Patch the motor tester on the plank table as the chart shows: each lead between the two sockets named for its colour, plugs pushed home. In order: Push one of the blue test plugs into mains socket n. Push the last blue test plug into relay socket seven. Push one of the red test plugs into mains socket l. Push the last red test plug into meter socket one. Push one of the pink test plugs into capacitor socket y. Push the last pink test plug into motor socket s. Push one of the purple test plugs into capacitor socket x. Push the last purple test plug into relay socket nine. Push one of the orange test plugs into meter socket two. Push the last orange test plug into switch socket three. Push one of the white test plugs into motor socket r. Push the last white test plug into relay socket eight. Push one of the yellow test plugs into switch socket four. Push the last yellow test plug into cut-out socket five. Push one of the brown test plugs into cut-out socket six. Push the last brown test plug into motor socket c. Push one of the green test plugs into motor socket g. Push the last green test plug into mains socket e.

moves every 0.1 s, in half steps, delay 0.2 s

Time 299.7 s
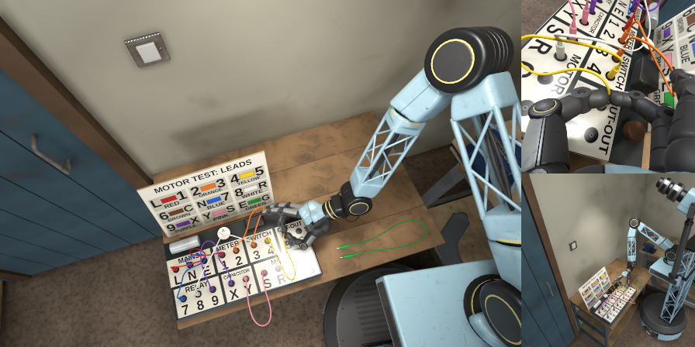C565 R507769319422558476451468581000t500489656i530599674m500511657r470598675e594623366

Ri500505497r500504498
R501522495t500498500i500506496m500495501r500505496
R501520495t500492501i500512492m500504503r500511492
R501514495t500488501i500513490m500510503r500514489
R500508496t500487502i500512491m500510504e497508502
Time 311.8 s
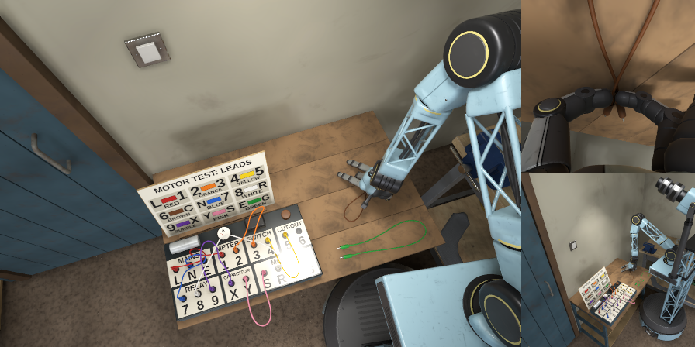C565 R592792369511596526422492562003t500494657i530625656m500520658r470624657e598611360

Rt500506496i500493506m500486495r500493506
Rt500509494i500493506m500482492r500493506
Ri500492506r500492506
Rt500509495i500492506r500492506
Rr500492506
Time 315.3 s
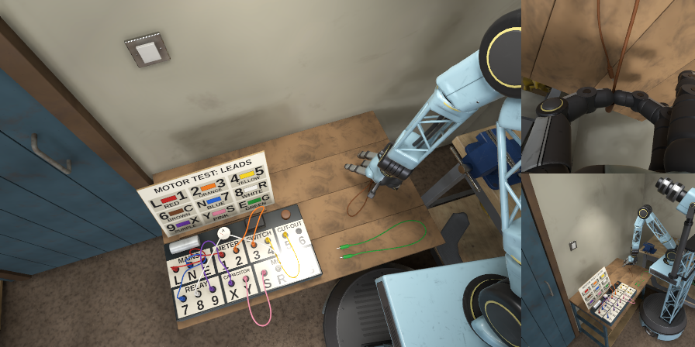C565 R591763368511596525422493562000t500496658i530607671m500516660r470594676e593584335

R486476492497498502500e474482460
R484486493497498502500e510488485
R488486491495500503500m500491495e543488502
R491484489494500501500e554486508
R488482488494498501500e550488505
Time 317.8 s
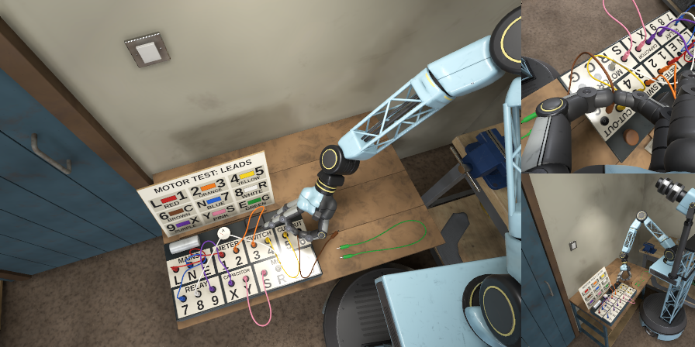C565 R518751313460570441410485542000t500496658i530607671m500516660r470594676e616610363

R504536511e501534518
R504520507e499518510
R502508503e499506503
Re497500499
hold
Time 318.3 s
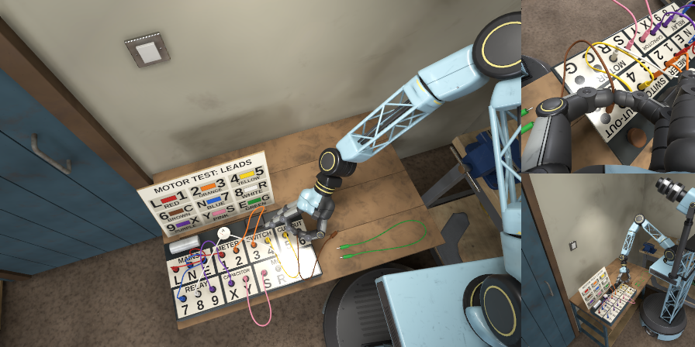C565 R519760315460569439411485542000t500496658i530607671m500516660r470594676e617621369

hold
R501504502
R502508503
R506516506
R507522508
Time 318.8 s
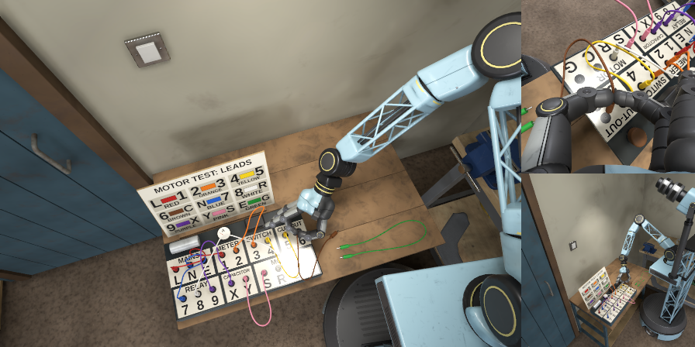C565 R519761316460569440411485542000t500496658i530607671m500516660r470594676e616621369

R502522508
R499518505
R499514503
R500510504
R504508514t500505496
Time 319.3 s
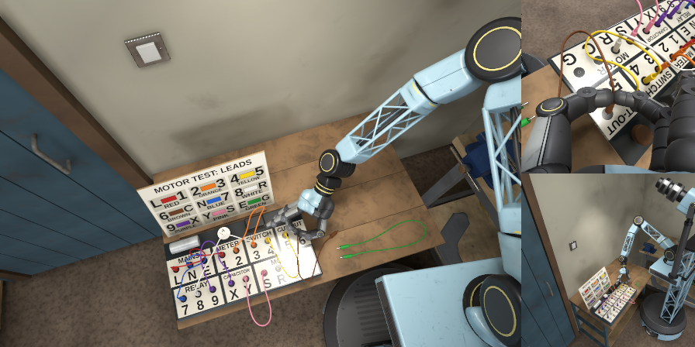C565 R519766317460569439410485542000t500496658i530607671m500516660r470594676e616626371

R506506522
R509508527
R506512526
R503516517
R500516504
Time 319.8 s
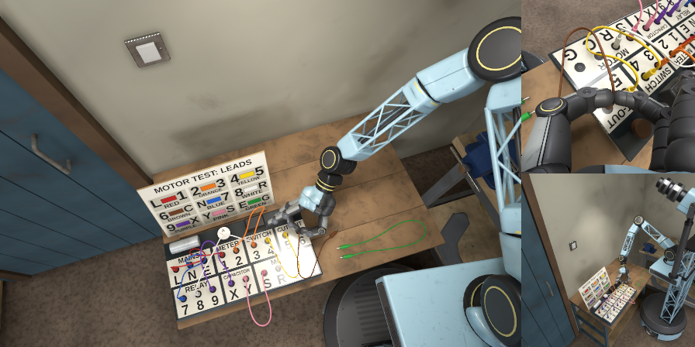C565 R521766321460569440410484542000t500496657i530607671m500516659r470594676e617626372

R501514502500500500500
hold
R500510500
Rm500491497
hold
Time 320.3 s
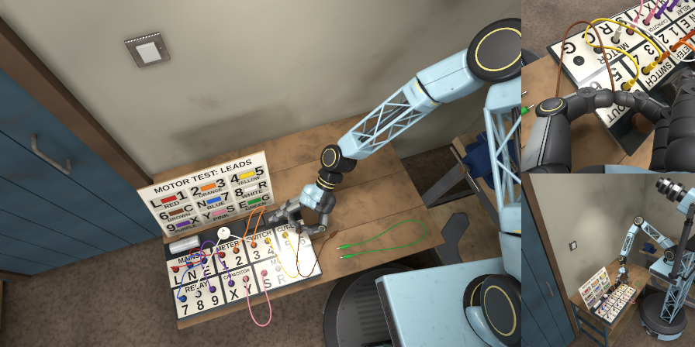C565 R521768322460569440411484542000t500496657i530607671m500517659r470594676e618627372

hold
hold
R499508498
R499512498
R499518498
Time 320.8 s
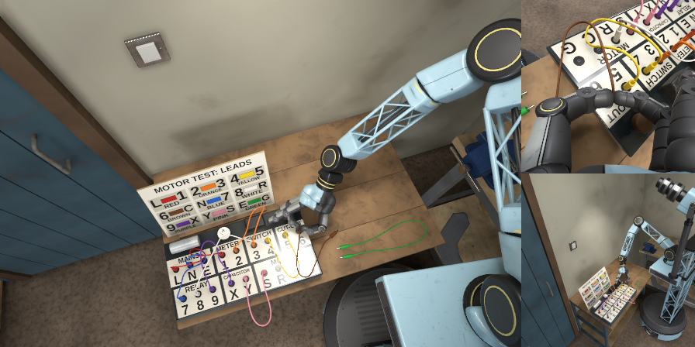C565 R521768322460569440411484542000t500496657i530607671m500517658r470594676e618627372

R498524497
R498530497
R497534495
R495534496
R494532494
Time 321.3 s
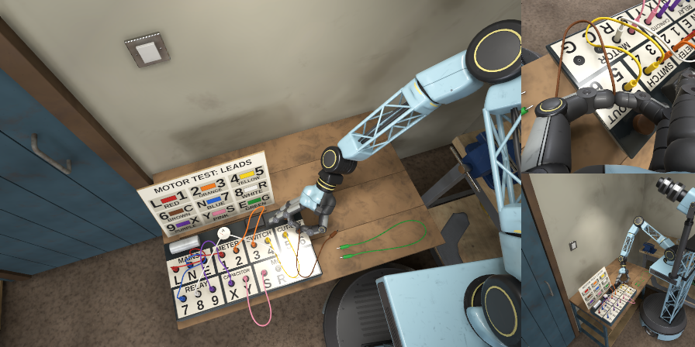C565 R521769322459569440411483541000t500496655i530607671m500518656r470594676e618629373

hold
hold
hold
hold
R496530493
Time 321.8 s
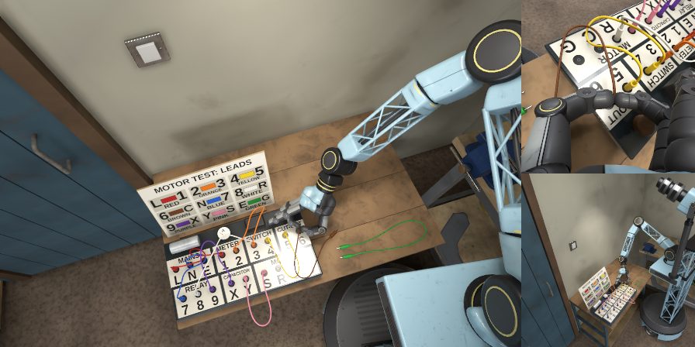C565 R521769321459570441411483541000t500496655i530607671m500518654r470594676e618629373

hold
R495530491
R494532490
R494532490
hold
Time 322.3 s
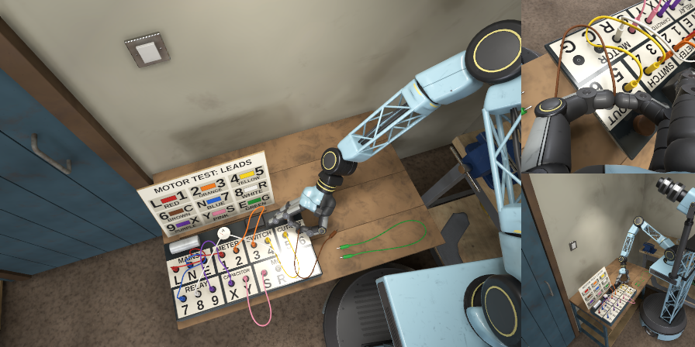C565 R521769321459570441411483541000t500496654i530607671m500518653r470594676e617629373

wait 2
R497530490t500502500i500502498m500491503r500503499
R497526490t500493503i500508494m500496505r500514493
R495520491495500499500t500483504i500509493m500501507r500526484
R497514490t500480505i500516487m500504507r500522486
R499506491t500481503i500512490m500507509r500516489e491504501
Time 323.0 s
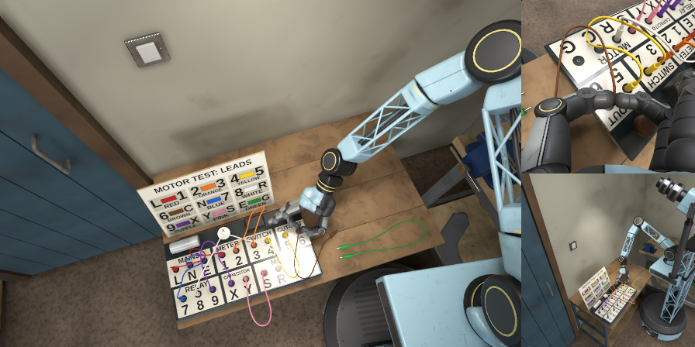C565 R521769321459570441411483542000t500496654i530609670m500518653r470598675e617629373

R500496493t500490501m500509511r500510492e495498499
R505484504t500496500m500509511e507486496
R516470519m500504504
R533454532t500501500m500499499
R545448541m500497497
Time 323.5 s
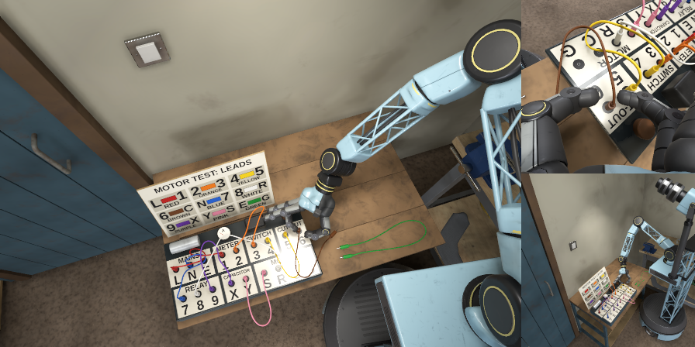C565 R521768320459569440411484542025t500475658i530624657m500524662r470624658e617627372

R552446541504494502500
R554450535510488508500
R544462523519478512500
R536472509526468517500
R521484497534458522500
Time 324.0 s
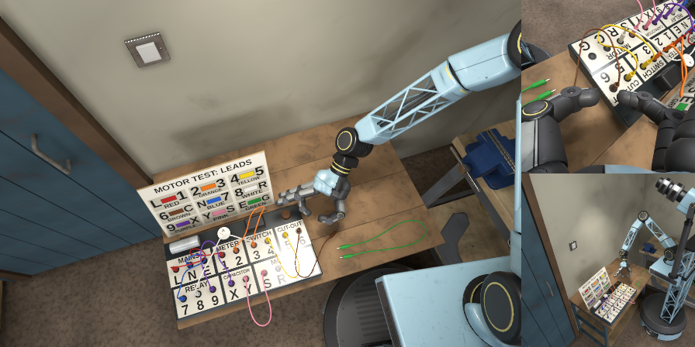C565 R533754330460570441410480538023t500476658i530624657m500522661r470623658e630613365

R516492488540448525500
R511498484543442525500
R510498478543438525500
R510498478544434523500
R509500480542434519500
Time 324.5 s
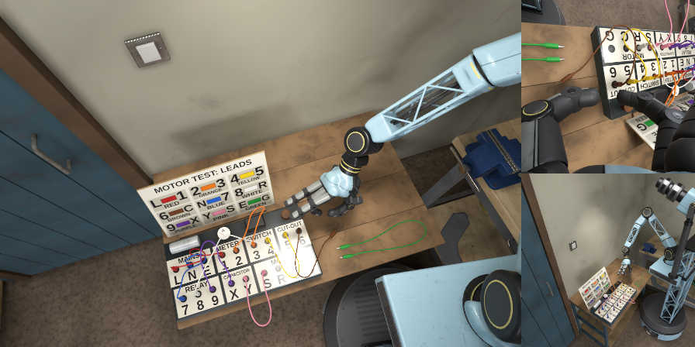C565 R539750330467581451411456487023t500476658i530624657m500522661r470623658e634603358

R508500479540434516500
R507500477537432515500
R508498479536430513500
R509502480534430510500
R509514480531436505500
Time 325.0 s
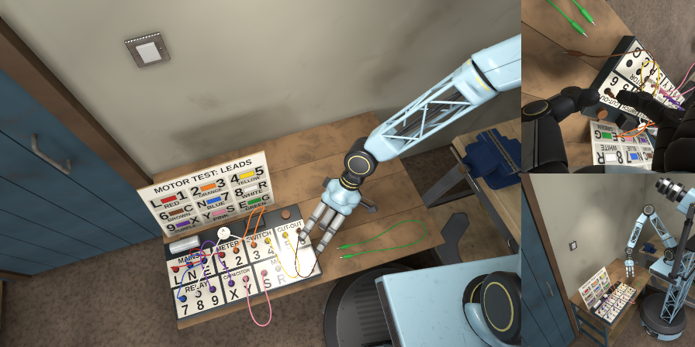C565 R542750324477592467450460423023t500476658i530624657m500522661r470623658e626593350

R508526481527442502500
R505532485522448501500
R504538488516456500500e424500482
R505544490516462500500e426510489
R504546491515464498500e420512487
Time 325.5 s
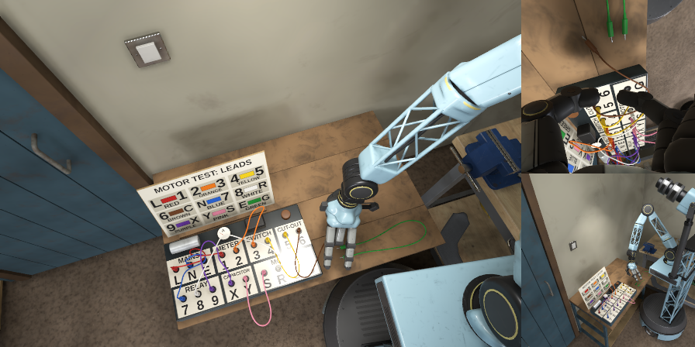C565 R544755319487597482506483402023t500476658i530624657m500522661r470623658e608586341

R503544489513466499500e415512483
R504542491511470498500e425518487
R504542491510472497500e441526498
R503530493508480498500e464524505
hold
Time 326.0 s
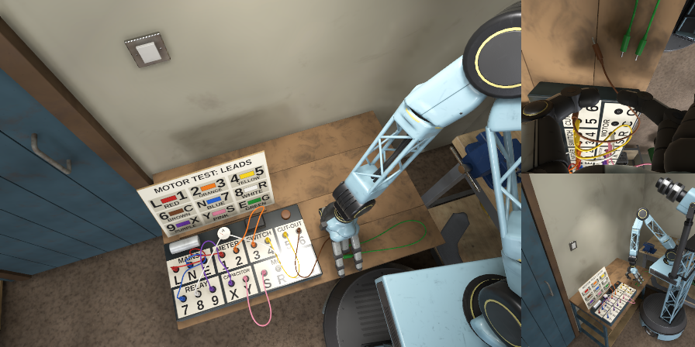C565 R545767317492599490539494408023t500476658i530624657m500522661r470623658e587590339

R500500500
hold
hold
hold
R502516503
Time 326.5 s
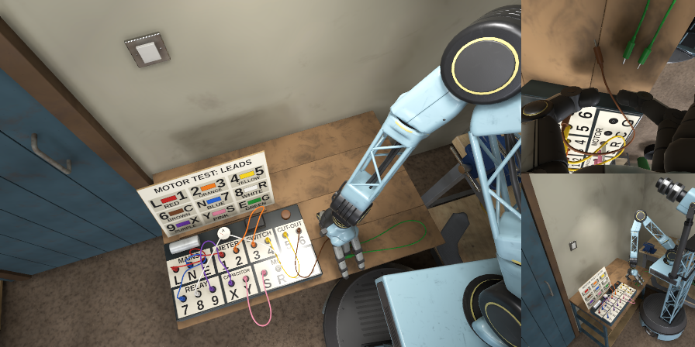C565 R546771316494600493547497412023t500476658i530624657m500522661r470623658e583593340

R502534508500498500500
R500552512498496501500
R500562512499496503500
R502556508
R500540504m500498499
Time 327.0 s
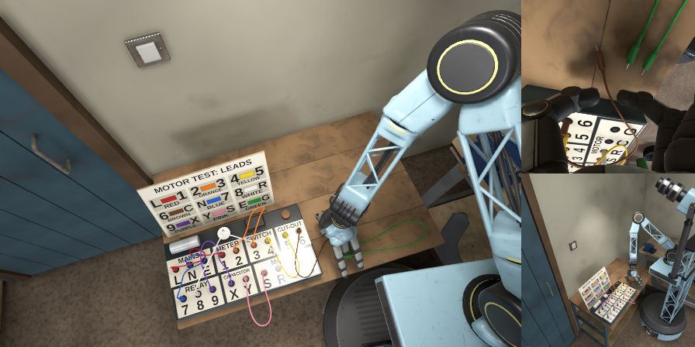C565 R546778317494600492548496413023t500476658i530624657m500522661r470623658e581600345

R500522500t500504500m500494499
hold
Rt500504500m500495500
Rt500504500m500495500
Rm500496500
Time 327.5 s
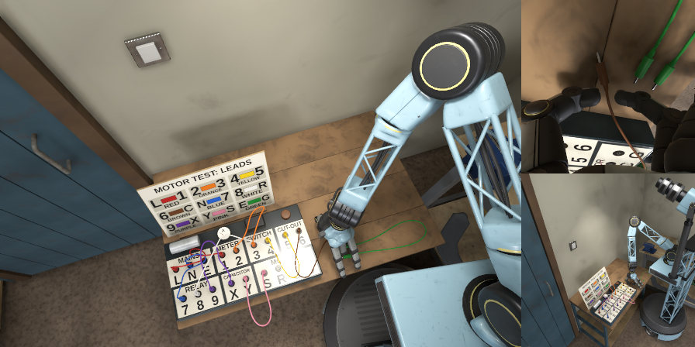C565 R546788319493599492549497413016t500478658i530624657m500518660r470623658e583612356

R500500500t500504500m500495500
Rt500504499m500495500
Rt500504499m500495500
Rt500504500m500495500
Rt500504500
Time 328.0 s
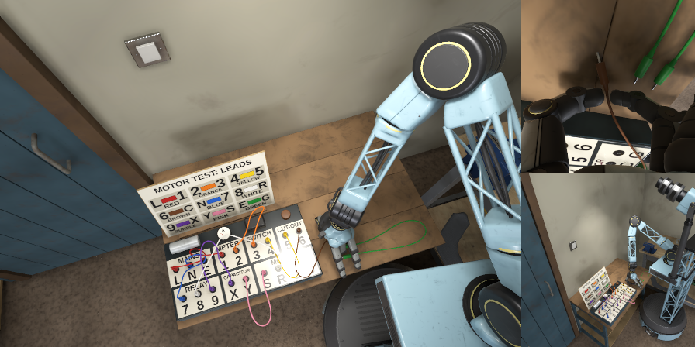C565 R546787318493599492549497413005t500483658i530624657m500512660r470623658e583612356

Rt500504500m500495500
R500498500t500499500m500498500
R500494500t500505497i500498502m500492495r500499500
R500486500t500510494i500494505m500484490r500496503
R500470500t500514491i500493506m500479485r500493506
